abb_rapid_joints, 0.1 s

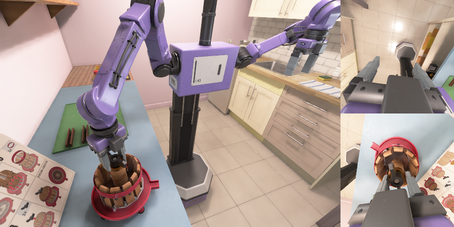R joints 149 14 -35 97 25 -58 -61, 440 -518 1065, 0 0 -100, 55 -83 0, 47. L joints 152 61 60 114 -7 -130 96, 389 259 1267, 0 0 -100, 0 -100 0, 94. Torso joints 829. Base. Camera 803 -466 1468, -78 29 -56, 34 94 2
T_ROB_R: MoveAbsJ [148.7,14.5,-34.7,97.0,24.6,-58.1,-60.7], vmax, fine, tool0;
T_ROB_R: g_MoveTo 46.7;
T_ROB_L: MoveAbsJ [152.3,60.9,59.9,113.6,-7.5,-129.6,95.9], vmax, fine, tool0;
T_ROB_L: g_MoveTo 94.0;
Set_torso [828.9];
Set_base [0.0,0.0,0.0];

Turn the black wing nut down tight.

T_ROB_R: MoveAbsJ [148.7,14.3,-34.8,97.1,24.8,-58.2,-60.2], vmax, fine, tool0;
T_ROB_L: MoveAbsJ [152.4,61.0,59.9,113.6,-7.5,-129.6,95.9], vmax, fine, tool0;
